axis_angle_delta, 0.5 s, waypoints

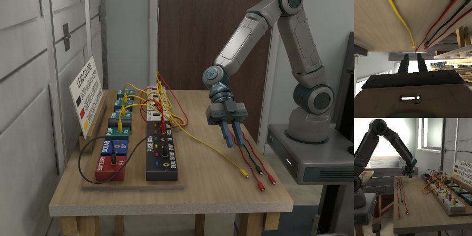R 430 333 847, -15 79 -60, -98 -21 -3, 22. Base. Camera 672 1223 1266, -8 -93 -36, -100 7 3

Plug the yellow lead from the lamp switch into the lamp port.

position: -1.2 5.7 -4.2; rotation: 0.54 0.78 -0.31 2.4
base: 0.0 0.0 0.0
